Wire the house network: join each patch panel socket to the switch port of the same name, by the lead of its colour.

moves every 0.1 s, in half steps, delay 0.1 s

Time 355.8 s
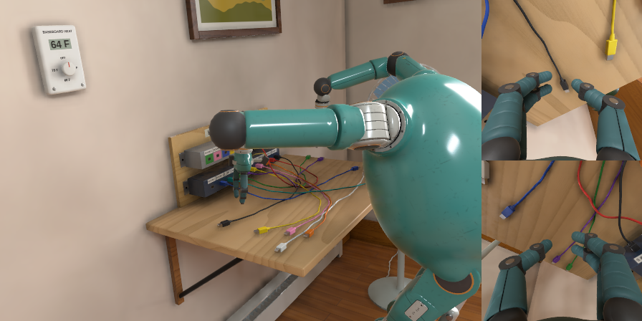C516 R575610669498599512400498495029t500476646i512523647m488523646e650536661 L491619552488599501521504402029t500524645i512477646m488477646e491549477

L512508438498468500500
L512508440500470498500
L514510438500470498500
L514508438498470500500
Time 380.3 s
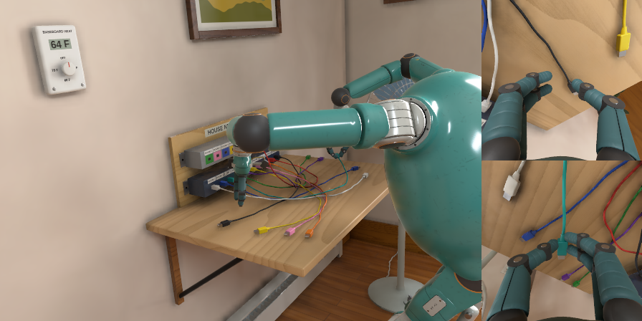C516 R588620655497599512401498485008t500487645i512512646m488514647e661538660 L489623556488599501508502400029t500524646i512477646m488477647e504553482

R547498514500510500500 B502501524
R546500512500508500500 B501501524
R546502512500508500500 B501500524
R548500512500510500500 B502500524
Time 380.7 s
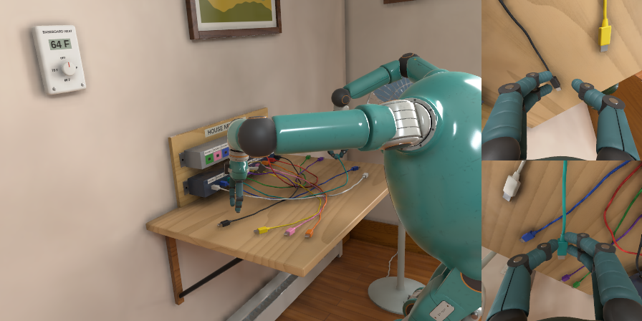C516 R588620654496599512401498485008t500487645i512512646m488514647e661538662 L487623545487599500515502401029t500524646i512477646m488477647e507553473

R549500514500510498500 B502500524
R547500514500510498500 B502500524
R546500512500510500500 B502500524
R546500512500510500500 B502501524
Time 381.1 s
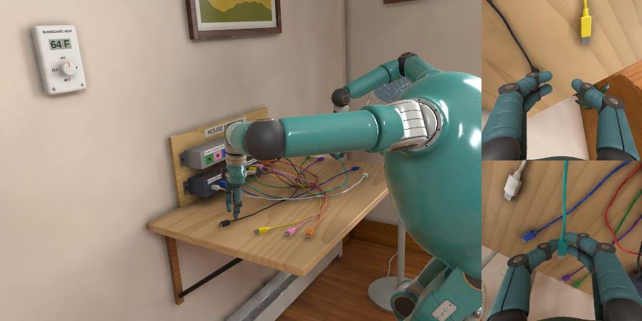C516 R589620655496599512401498485008t500487645i512512646m488514647e660537664 L485623535487599499522502402029t500524646i512477646m488477647e511553464

R546502512500510500500 B502501523
R544500511500510500500 B501500523
R542500511500508500500 B501500522
R540500511500508500500 B502500521
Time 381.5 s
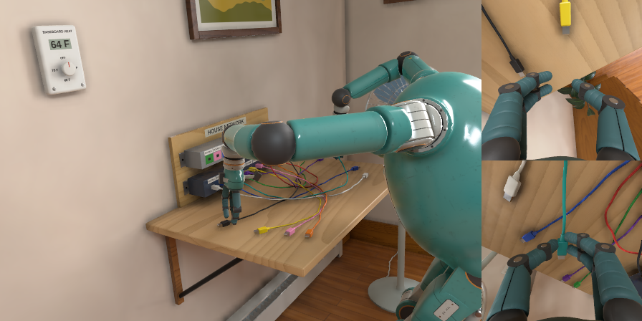C516 R589620655496599512401498485008t500487645i512512646m488514647e660536664 L484623525488599499529502404029t500524646i512477646m488477647e515553456

R538500511500508500500 B502500520
R534500511500508498500 B501500518
R534500509500508498500 B501501517
R534500507500506500500 B501501516
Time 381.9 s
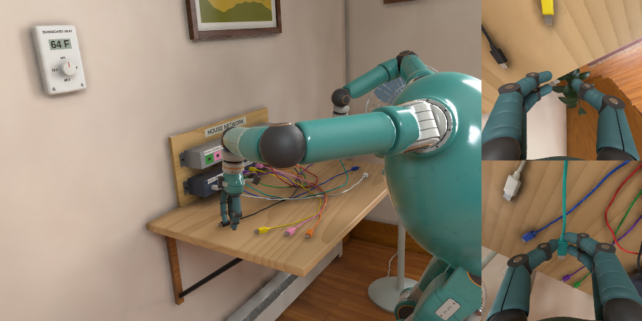C516 R589620655497599512401499486008t500487645i512512646m488514647e659535664 L484623517488599498534502406029t500524646i512477646m488477647e519553449

R530500507500506500500 B501500516
R526500509500506500500 B501500514
R524500509500504500500 B501500512
R520500505500504500500 B501500511
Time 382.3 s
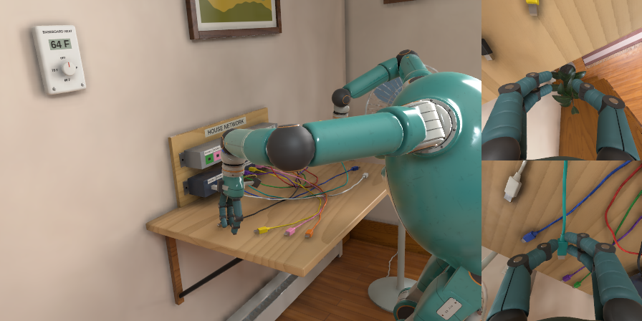C516 R589620655497599512401498485008t500487645i512512646m488514647e659535664 L484623510488599497538502408029t500524646i512477646m488477647e522553444

R516500503500504500500 B501500509
R514500506 B501500508
R510500504500502500500 B500500506
R508500502 B500500505
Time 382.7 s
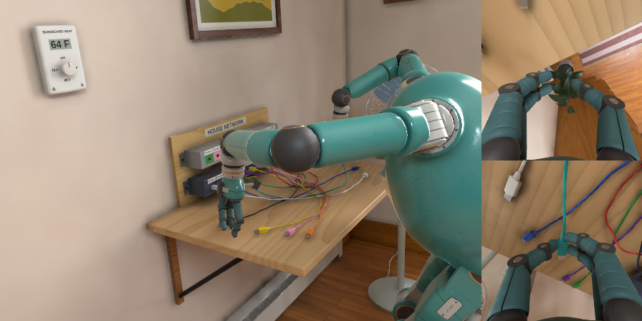C516 R588620655497599512401498485008t500487645i512512646m488514647e659534664 L484623507488599497540502409029t500524646i512477646m488477647e523553442

R506500502500502500500
hold
hold
hold
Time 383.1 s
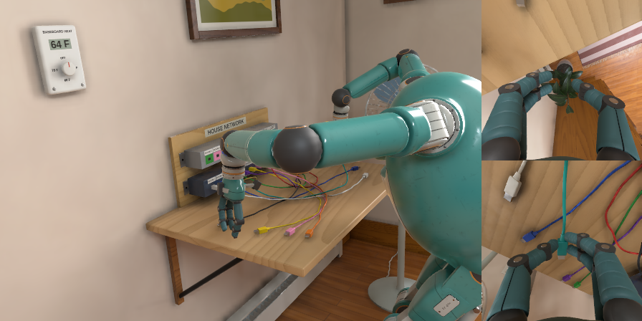C516 R589620655497599512401498486008t500487645i512512646m488514647e659534664 L484623506488599497541502409029t500524646i512477646m488477647e524553441

hold
R486486504500492502500 L522500507500492500500
R470472511498482502500 L547502514500484500500
R456458515498472502500 L567502520500478500500
R447448520498466504500 L579504523500474498500
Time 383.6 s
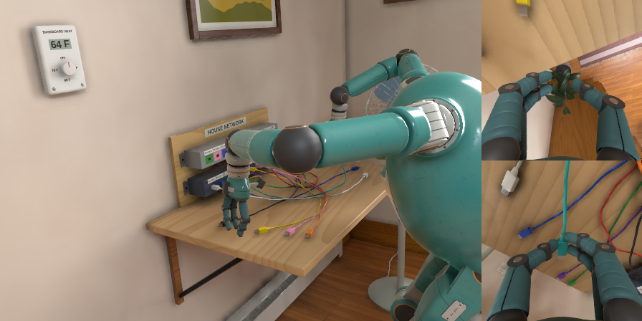C516 R584616656495599511403497477008t500487645i512512646m488514647e657534664 L491623508488599496548502412029t500524646i512477646m488477647e524553441

R441442520498462506500 L585504525500470498500
R439442520498462504500 L585502525500470500500
R441442522498462504500 L585502525500472500500
R439442522498460506500 L585504527500472498500
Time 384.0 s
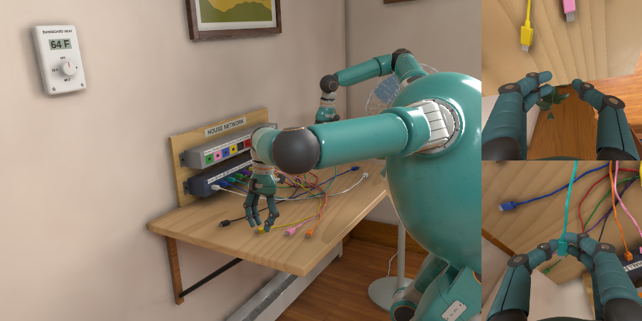C516 R571604660489599507413494451008t500487645i512512646m488514647e651533665 L509624513489599494565503424029t500524646i512477646m488477647e522555444

R437446524498460506500 L585504525500470498500e485508535
R435452524498462504500 L583502525500470498500
R429458524498462504500 L583502525500470498500
R427466526498462504500e434492498 L579502523500472498500
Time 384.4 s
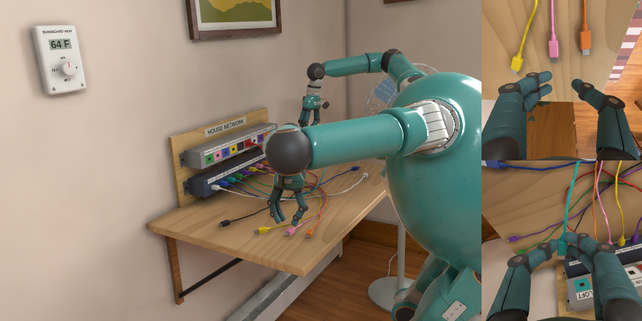C516 R557592665484599500431489428008t500487645i512512646m488514647e640533666 L528624519491599491580502440029t500524646i512477646m488477647e519558453

R427484526498462504500e430496496 L565502520500478498500
R431502524498468504500 L545502515500484500500
R443530526498480502500 L524502507500490500500
R455544528
